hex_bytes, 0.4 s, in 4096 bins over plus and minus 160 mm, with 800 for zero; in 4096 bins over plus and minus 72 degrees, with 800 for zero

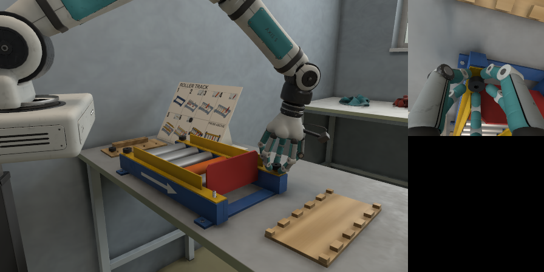R 199 293 786, -19 98 10, -98 -19 -1, 37, tips 0 -26 147, 25 -9 147, 16 21 147, -16 22 147, -25 -8 147. Base. Camera 378, 0 26 97, 100 2 0

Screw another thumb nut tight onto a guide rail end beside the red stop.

8027FB8038027F993CED78008358027CF8128027CB7BE8038297CB80284181D802800800800
